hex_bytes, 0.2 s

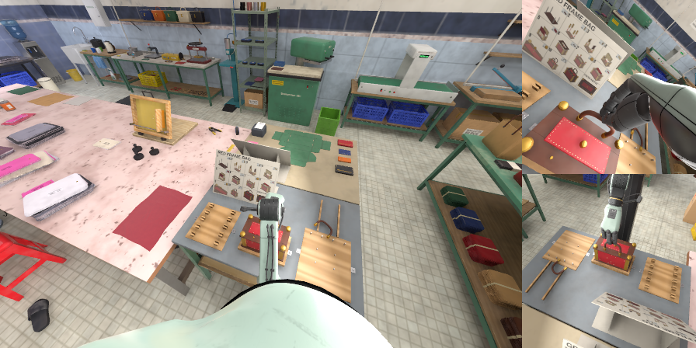R 40 709 439, -2 100 2, 28 -1 96, 0, tips 19 51 148, 31 61 150, 8 61 148, -13 49 73. Base. Head 23 46. Camera 941, 0 71 70, 100 0 0

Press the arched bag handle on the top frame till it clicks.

800800800800800800FFC8008008008008008008008008008007FC80D800800800800800
